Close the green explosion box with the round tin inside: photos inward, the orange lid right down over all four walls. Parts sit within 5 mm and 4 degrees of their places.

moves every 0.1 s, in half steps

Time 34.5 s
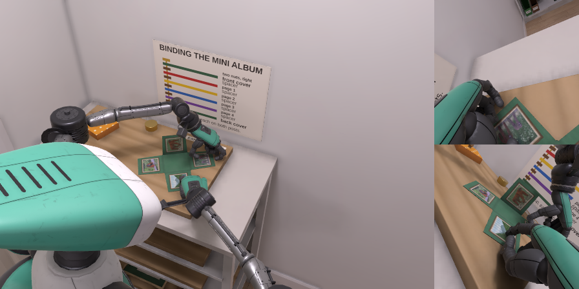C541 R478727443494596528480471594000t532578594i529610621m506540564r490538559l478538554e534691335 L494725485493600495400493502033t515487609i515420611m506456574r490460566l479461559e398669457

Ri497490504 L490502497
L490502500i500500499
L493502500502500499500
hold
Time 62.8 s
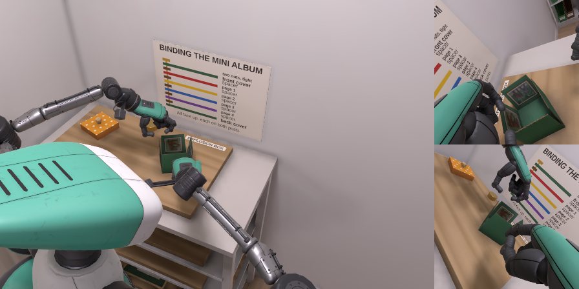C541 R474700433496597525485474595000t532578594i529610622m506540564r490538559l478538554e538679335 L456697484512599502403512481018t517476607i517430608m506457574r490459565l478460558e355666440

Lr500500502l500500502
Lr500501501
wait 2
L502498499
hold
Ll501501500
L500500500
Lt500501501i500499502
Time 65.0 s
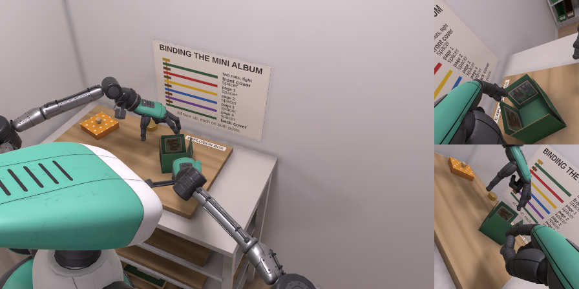C541 R474700433496597525485474595000t532578594i529610622m506540564r490538559l478538554e538679335 L456697485512599503403512481092t515505624i524399625m507398625r490460566l479461559e355665440

L482508562508498501500t500490502i500507501m500508500r500499499l500499499
L477510578511498501500t500498500i500503500m500502500r500499500l500500501
L474510588513498500500m500505500l500500501
L475510592514498502500t500499500r500500501l500500501
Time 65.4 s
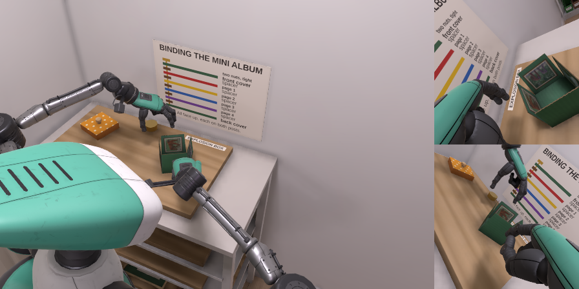C541 R474700433496597525485474595000t532578594i529610622m506540564r490538559l478538554e538679335 L452699501511599510403513481081t515500625i524405626m507403625r490459566l479461560e358665442

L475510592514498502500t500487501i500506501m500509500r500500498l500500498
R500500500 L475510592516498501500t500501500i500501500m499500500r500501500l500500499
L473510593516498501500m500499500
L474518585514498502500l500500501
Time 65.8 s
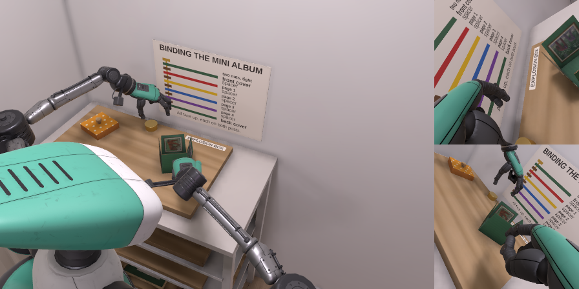C541 R474700433496597525485474595000t532578594i529610622m506540564r490538559l478538554e538679335 L446702521510598520403513481076t515498625i524406626m506407626r490460565l479461559e364665446

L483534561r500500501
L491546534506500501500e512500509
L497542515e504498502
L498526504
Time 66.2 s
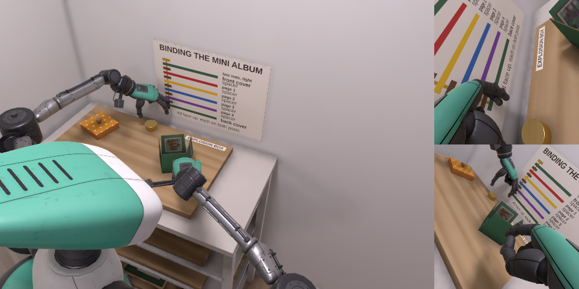C541 R474700433496597525485474595000t532578594i529610622m506540564r490538559l478538554e537679335 L443709530509597524403514481081t515501625i524405626m507406625r490460566l478461559e368665448

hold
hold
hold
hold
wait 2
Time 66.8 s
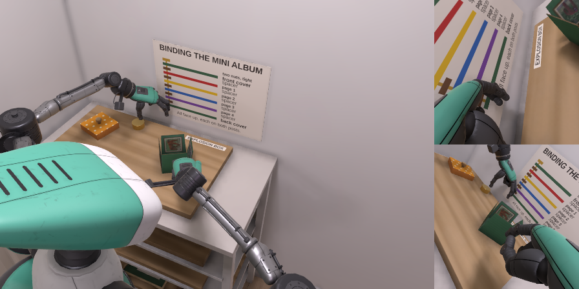C541 R474700433496597525485474595000t532578594i529610622m506540564r490538559l478538554e537679335 L443711530509597524403514481081t515501625i524405626m507406625r490460566l478461560e368665448

hold
L482496499
L460496498
L441496495
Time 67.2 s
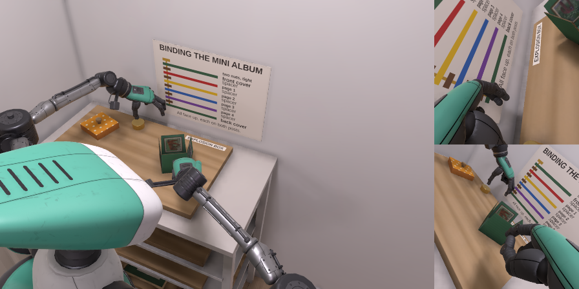C541 R474700433496597525485474595000t532578594i529610622m506540564r490538559l478538554e537679335 L438711530509597525403514481081t515501625i524405626m507406625r490460566l478461560e365665447

L434496493
L445496494
L465498497
L484500499500500500500
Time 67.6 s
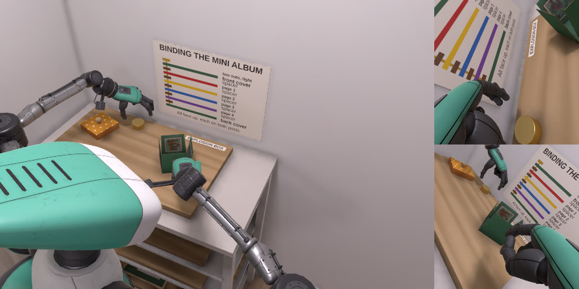C541 R474700433496597525485474595000t532578594i529610622m506540564r490538559l478538554e537679335 L428710529509597525403514481081t515501625i524405626m507406625r490460566l478461560e359666443

hold
hold
hold
L500514500t500496500i500505500m500505500
L500528500t500491500i500510500m500511500
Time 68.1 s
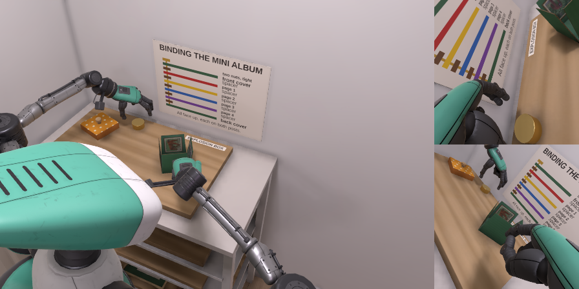C541 R474700433496597525485474595000t532578594i529610622m506540564r490538559l478538554e537679335 L428711529509596525403514481079t515501625i524406626m507406626r490460566l478461560e359666443

L500540500t500490500i500511500m500512500
L500542500t500490500i500511500m500512500
L500536500t500491500i500511500m500512500
L498524501t500491500i500512500m500512500
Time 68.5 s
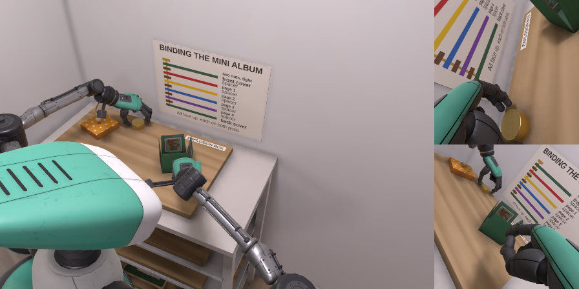C541 R474700433496597525485474595000t532578594i529610622m506540564r490538559l478538554e537679335 L428719529509597525403514481053t515489625i524420626m506422626r490460566l478461560e360666443

L500512500t500491500i500505500m500506500
Lt500491500i500506500m500501500
Lt500497499i500502499m500503499
Lt501489498i499507499m500508498r500500498l500500498
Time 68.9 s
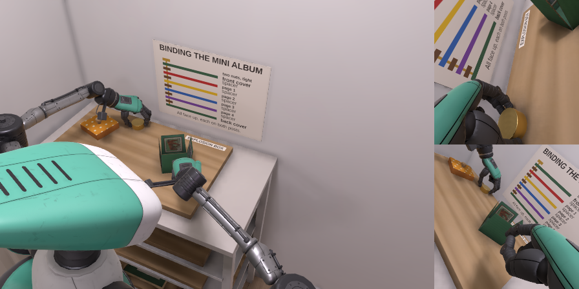C541 R474700433496597525485474595000t532578594i529610622m506540564r490538559l478538554e537679335 L428721529508596525403513481043t515484625i524427626m506426626r490460566l478461559e360666443

Lt502480495i499511497m499512496r500500497l501500497
Lt502478495
Lt502476495i499513497m499513496r500500497l501499497
Lt502483497i499509499m500510498r500500497
Ll501500498
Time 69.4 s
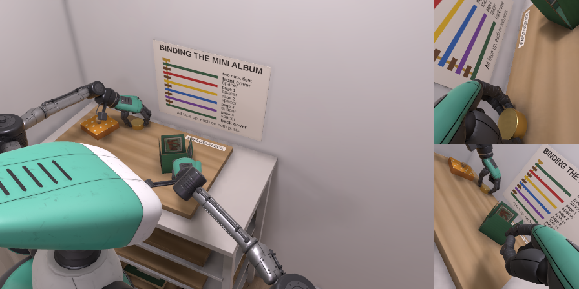C541 R474700433496597525485474595000t532578594i529610622m506540564r490538559l478538554e537679335 L428721529508596525403513481040t515484624i524429625m506429625r490460562l479460555e360666443

Lr500500497l500500498
Ll500500498
L497498500m500509497r500500497l500500498
L497482500
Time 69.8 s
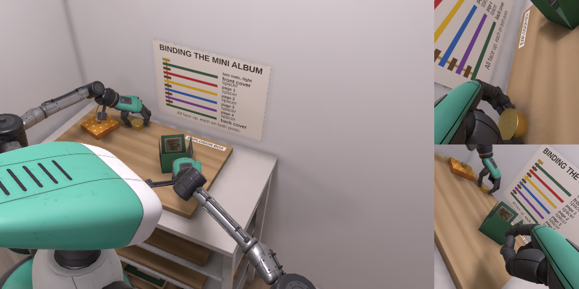C541 R474700433496597525485474595000t532578594i529610622m506540564r490538559l478538554e537679335 L428721529508597525403513481041t515484624i524429626m506429626r491460559l479460553e360666443

L500462500r500499498l500499498
L502434499
L502418496
L512414483r499499499l500499499
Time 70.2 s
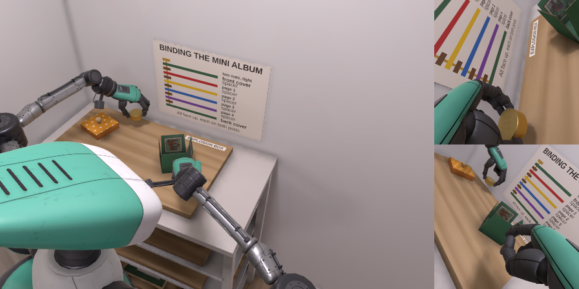C541 R474700433496597525485474595000t532578594i529610622m506540564r490538559l478538554e537679335 L428707529509596525403514481041t515484624i524429626m506429625r491459557l479459551e359666443

L526426468500502500500
L541450451
L549476440r500498499
L556490432
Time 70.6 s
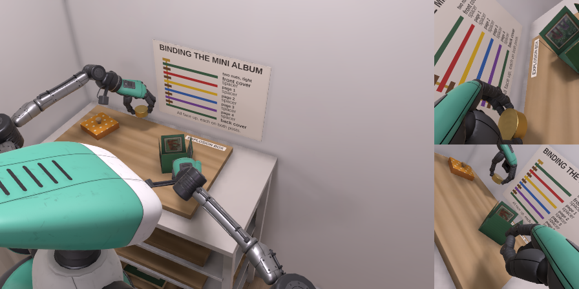C541 R474700433496597525485474595000t532578594i529610622m506540564r490538559l478538554e537679335 L437698518509596525403514482041t516484624i524429626m506429625r490458556l478458551e357665441

L558494431500502500500t501480497i499510498m500510497
L556494432t501477496m500511497
L556494432500502500500t501480497m500510497
L556494432t501482497i498508498m500509497
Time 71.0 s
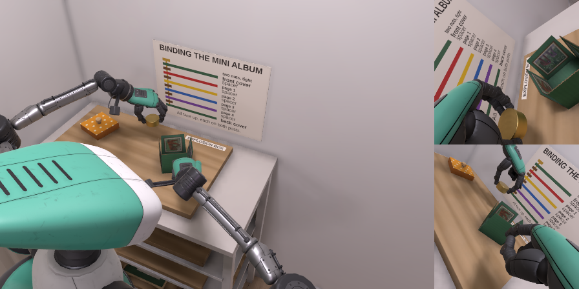C541 R474700433496597525485474595000t532578594i529610622m506540564r490538559l478538554e537679335 L449697504509596525402514483040t515484624i524429626m507429626r490457556l478458551e355665440

L558494431t501483497
L558494431500502500500m500508497
L556494432
L553494434499502498500
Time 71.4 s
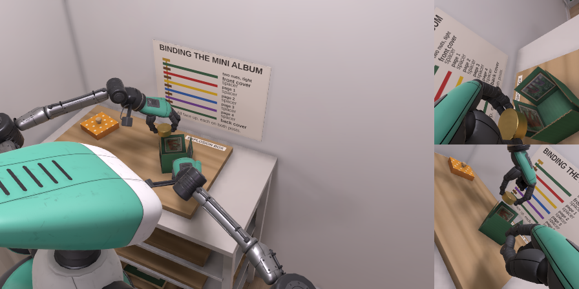C541 R474700433496597525485474595000t532578594i529610622m506540564r490538559l478538554e537679335 L461696489510596525402514484041t515485624i523429625m507429625r490457556l478458551e357664441

L549496440497502500500
L538496454
L524496472500502500500
L510498487
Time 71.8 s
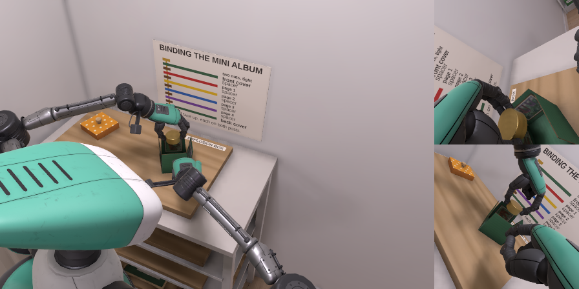C541 R474700433496597525485474595000t532578594i529610622m506540564r490538559l478538554e537679335 L468695481510597524402514485041t515485624i523429625m507429625r490457556l478458551e360664443

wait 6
L500500500
hold
hold
hold
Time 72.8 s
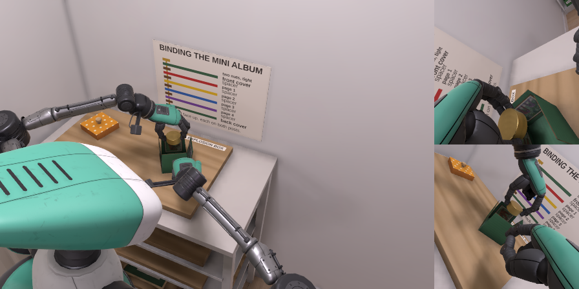C541 R474700433496597525485474595000t532578594i529610622m506540564r490538559l478538554e537679335 L468696481510597524402514485041t515485624i523429625m507429625r490457556l478458551e360664444

L497520500
L497542500
L498558501
L500562500500502500500
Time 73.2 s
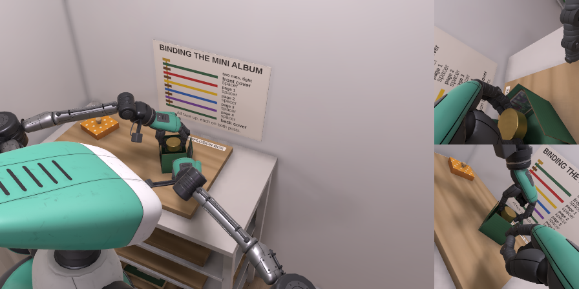C541 R474700433496597525485474595000t532578594i529610622m506540564r490538559l478538554e537679335 L468705481510597524402514485041t515485624i523429625m507429625r490457556l478458551e359665443

L500566500
L500564497
L500554497
L500544500
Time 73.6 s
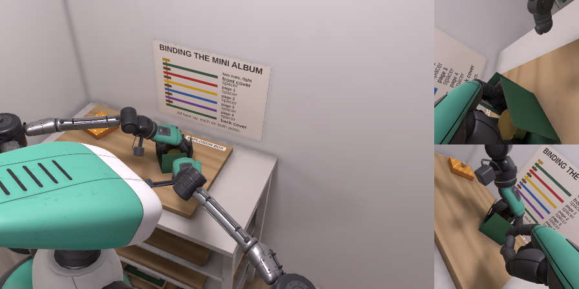C541 R474700433496597525485474595000t532578594i529610622m506540564r490538559l478538554e537679335 L468717481510597524402514486041t515485624i523429625m507429625r490457556l478458551e359666443

L500532500
L500520500
hold
hold
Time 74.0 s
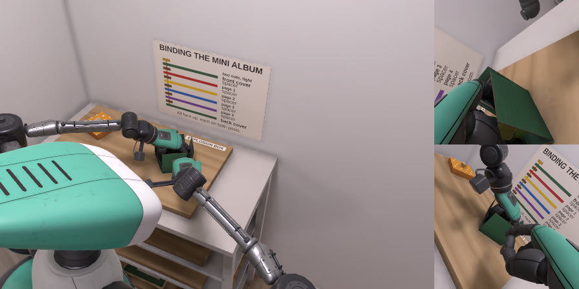C541 R474700433496597525485474595000t532578594i529610622m506540564r490538559l478538554e537679335 L468720481510597524402514486041t515484624i523429625m506429625r490457556l478458551e360666443

Lt502479496i499509498m499510497
Lt502477496i499511498m499511497
L500504500t502482497i499508498m500509497
Lt500494499i500503499m500503499
Lt500501500i500499500m501499500
Lt500502500i500498500m500498500
Lt500502500i500498500m500498500
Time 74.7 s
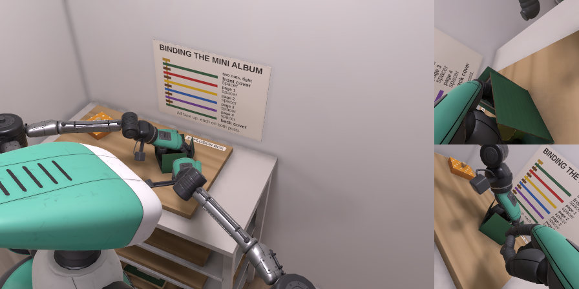C541 R474700433496597525485474595000t532578594i529610622m506540564r490538559l478538554e537679335 L468720481510596524402514486044t515486624i524427625m506427625r490457556l478458551e360666443

Lt500503500i500498500m500498500
Lt501506500i500493500m500493500r500501501l500501501
Lt501507500m500492500r500501502
Lr500502506l500501504
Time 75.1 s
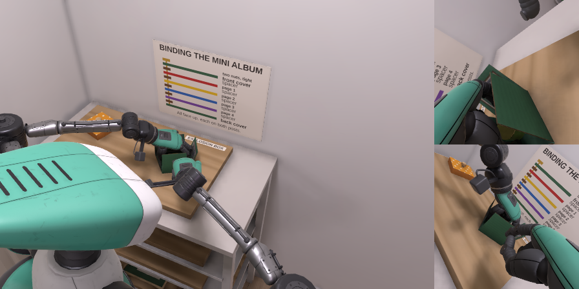C541 R474700433496597525485474595000t532578594i529610622m506540564r490538559l478538554e537679335 L468720481510596524402514486052t514488624i524420625m506420625r490458557l478459551e360666443

Lt501507501m500498500r500501505l500501504
L498500501l501501506
L498490501r500500502
L498476501r500500502l501501504
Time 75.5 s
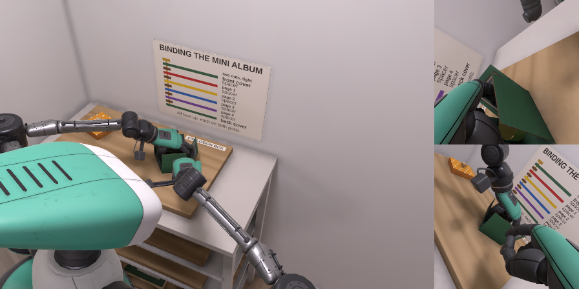C541 R474701433496597525485474595000t532578594i529610622m506540564r490538559l478538554e537679335 L468719481510597524402513486059t515493625i524420625m506419625r490459562l479461558e360666443

L498458501r500501504
L499448498t500492500i500503500m500504500r500500503l500500501
L499438498t500499500i500499500m500501500l500500501
L500428500t500497500i500499500m500499500r500500501
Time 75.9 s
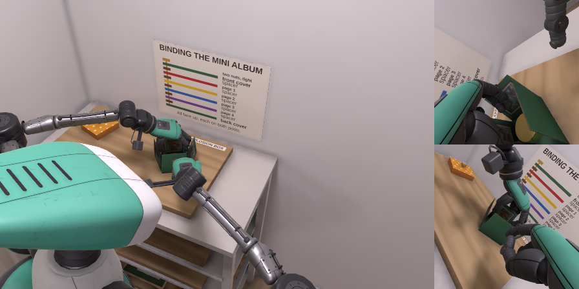C541 R474700433496597525485474595000t532578594i529610622m506540564r490538559l478538554e537679335 L468708481510596524402514486054t515490625i524420625m506421625r490459565l479461559e359665443

L500428500t500498500i499500500m500499500
L502436499t500490499i499505500m500504499r500500498l500499498
L502454499t500497500i500499500m500499500r499500500l501500500
L500470500i501498500m500499500r500500501l501500500
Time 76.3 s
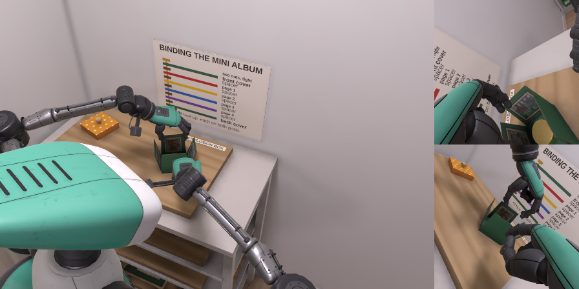C541 R474700433496597525485474595000t532578594i529610622m506540564r490538559l478538554e537679335 L468696481510596524402514486048t515485625i523421625m506421625r490460565l479461559e360664443

Ll500500501
Lt500502500i500499500m500499500
L499500498
hold
L503500500
L521504504491500502500
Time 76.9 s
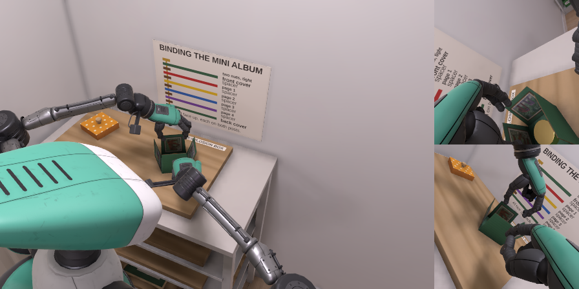C541 R474700433496597525485474595000t532578594i529610622m506540564r490538559l478538554e537679335 L468695481510597524402514486053t515487625i524419625m506419625r490460566l479461560e360664444

L540510510481500505500
L561518514471502505500
L568526516468502504500e576502540
L549540511477502503500
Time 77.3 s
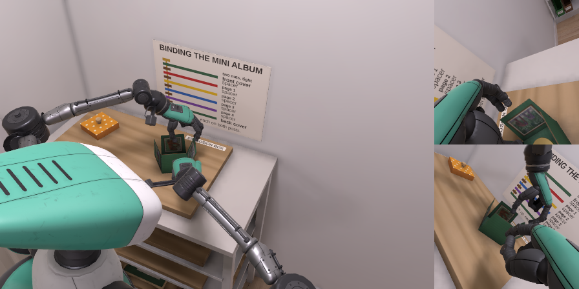C541 R474701433496597525485474595000t532578594i529610622m506540564r490538559l478538554e538679335 L479699483507600506401508485053t515487625i523419625m506419625r490460566l479461560e373665451

L519548505
L489538499497500500500
L471518495
L465504494
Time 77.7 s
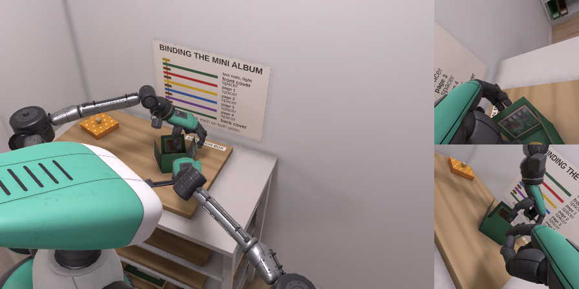C541 R474700433496597525485474595000t532578594i529610622m506540564r490538559l478538554e538679335 L479707483507600501401507485053t515487625i523419625m506419625r490460566l479461560e374666451

L465502494
L468500494
L474500495
L485500497
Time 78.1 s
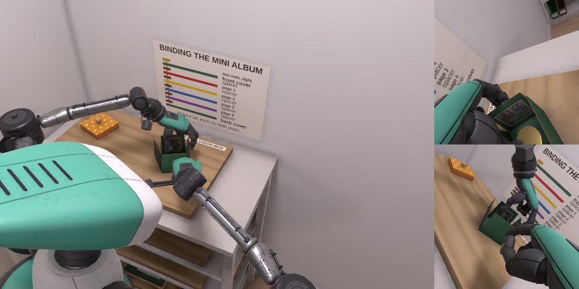C541 R474700433496597525485474595000t532578594i529610622m506540564r490538559l478538554e538679335 L472707482507600501401507485053t515487625i523419625m506419625r490460566l479461560e368666448

hold
L508492501
L514484502
L512470503
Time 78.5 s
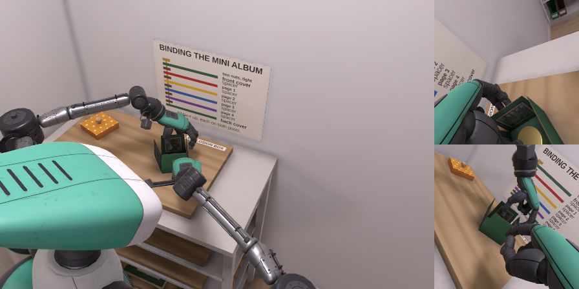C541 R474700433496597525485474595000t532578594i529610622m506540564r490538559l478538554e538679335 L473706482507600501401507485053t515487625i523419625m506419625r490460566l479461560e368666449

L506464501
L503466500
L502478499
L502488499
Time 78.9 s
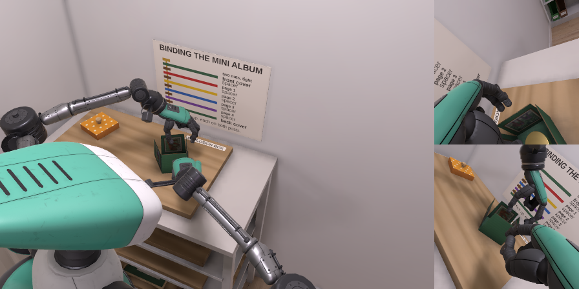C541 R474700433496597525485474595000t532578594i529610622m506540564r490538559l478538554e538679335 L474700482507600501401507485053t515487625i523419625m506419625r490460566l479461560e370665450

hold
hold
hold
L482498509500494500500t500502500i500498500m500498500
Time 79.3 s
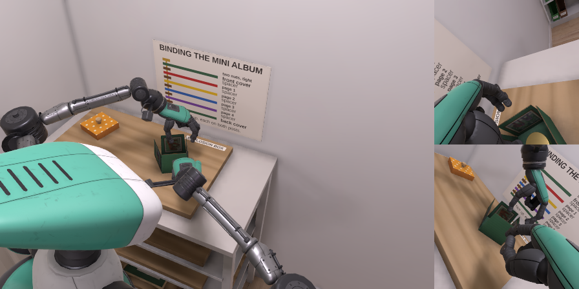C541 R474700433496597525485474595000t532578594i529610622m506540564r490538559l478538554e538679335 L474699482507600501401507485053t515487625i523419625m506419625r490460566l479461560e370665450

L460494520500486500500
L436490534500476500500
L418488545500470503500
L408488550500466503500
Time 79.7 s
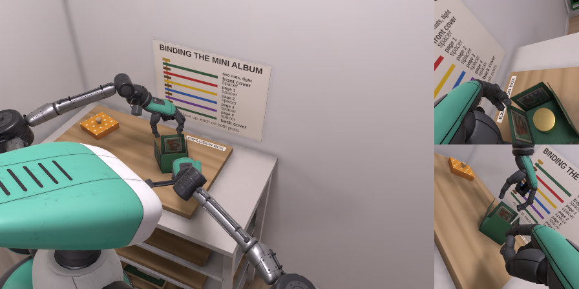C541 R474700433496597525485474595000t532578594i529610622m506540564r490538559l478538554e538679335 L460697490506600502406506468057t515489625i524417625m506417625r490460566l479461560e362664445

L406486552498464501500
L406486552498464501500
L406486552500464503500
L406484552500464503500
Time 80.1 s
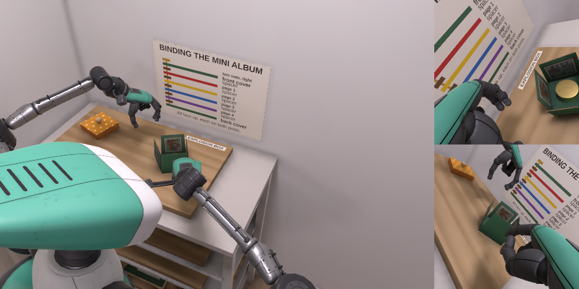C541 R474700433496597525485474595000t532578594i529610622m506540564r490538559l478538554e538679335 L440694501504600503417505444057t515489625i524417625m506417625r490460566l479461560e353663438

L405484553500464503500e473504475
L406486552498466501500
L406486552500466500500
L405488553500464503500
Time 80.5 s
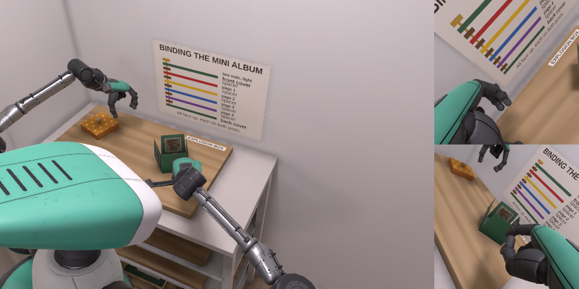C541 R474700433496597525485474595000t532578594i529610622m506540564r490538559l478538554e537679335 L420692512503600503434504425057t515489625i524417625m506417625r490460566l479461560e348664433

L405486553500464503500
L406486552500464503500
L408490550500464503500
L418510545501468502500
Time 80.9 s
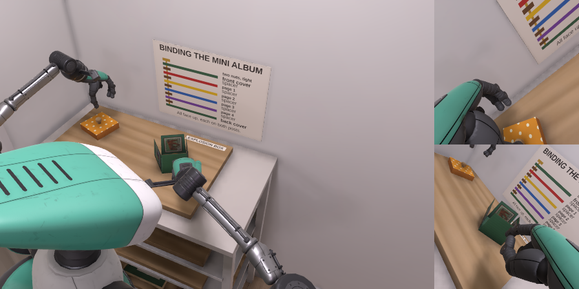C541 R474700433496597525485474595000t532578594i529610622m506540564r490538559l478538554e538679335 L400689523501600502455503411057t515489625i524417625m506417625r490460566l479461560e346663431

L435534537501476502500e495506494
L461558522501486502500
L486568508500494500500
L498558501
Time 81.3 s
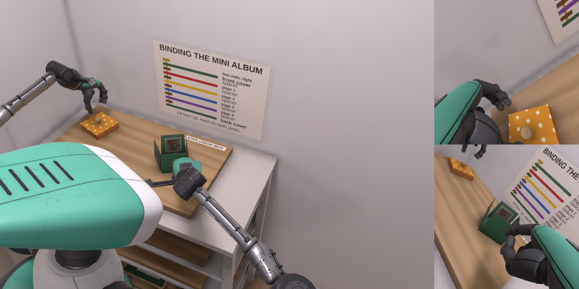C541 R474700433496597525485474595000t532578594i529610622m506540564r490538559l478538554e538679335 L393701527501600502463503407057t515489625i524417625m506417625r490460566l479461560e345664429

L499538498
L500518497
hold
hold
hold
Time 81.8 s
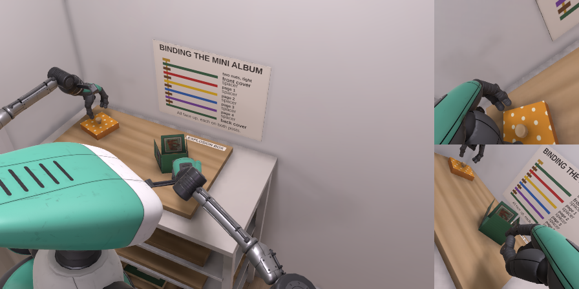C541 R474700433496597525485474595000t532578594i529610622m506540564r490538559l478538554e538679335 L393705527501600503463503407057t515489625i524417625m506417625r490460566l479461560e345663429

L498512497t500495500i500506500m500506500
L496526495t500489500i500511500m500511500
L496536495t500489500i500512500m500512500
L498536497t500489500i500512500m500512500
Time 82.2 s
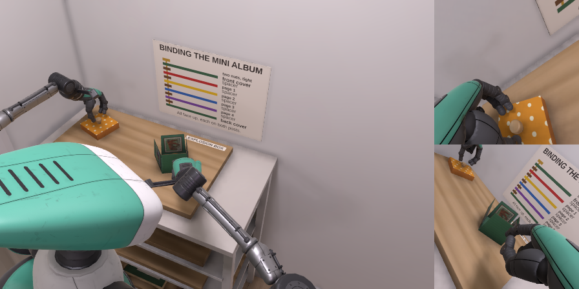C541 R474700433496597525485474595000t532578594i529610622m506540564r490538559l478538554e538679335 L393711526501600503463503407036t515479625i524428625m506428625r490460566l479461560e344663428

L498530497t500489500i500512500m500512500
L499520498t500489500i500512500m500512500
L499510498t500488500i500506500m500505500
Lt500500499i500506500m500505500
